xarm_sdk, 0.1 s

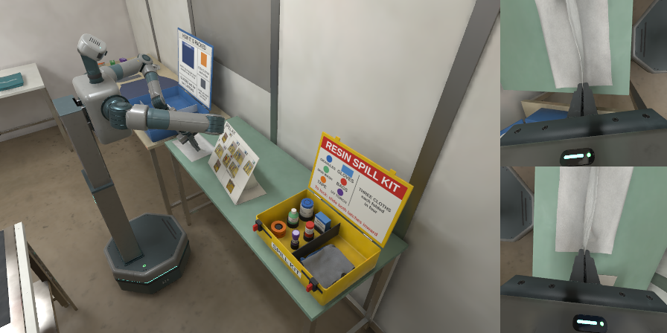R 473 -113 930, 34 4 -94, 94 1 34, 2. L 471 152 929, 34 -6 -94, -94 -1 -34, 2. Base. Camera -177 -1665 2094, 43 65 -63, 81 -58 -4
right.set_servo_cartesian([473.2, -112.8, 929.5, 160.2, -2.2, 91.5])
right.set_gripper_position(13)
left.set_servo_cartesian([470.6, 151.8, 929.2, -160.1, -3.6, -90.6])
left.set_gripper_position(13)
base.move(0.0, 0.0, 0.0)

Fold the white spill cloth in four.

right.set_servo_cartesian([462.6, -112.4, 915.6, 159.2, -2.3, 91.5])
right.set_gripper_position(0)
left.set_servo_cartesian([458.8, 151.5, 915.3, -159.0, -3.4, -90.7])
left.set_gripper_position(1)
base.move(0.0, 0.1, 0.0)
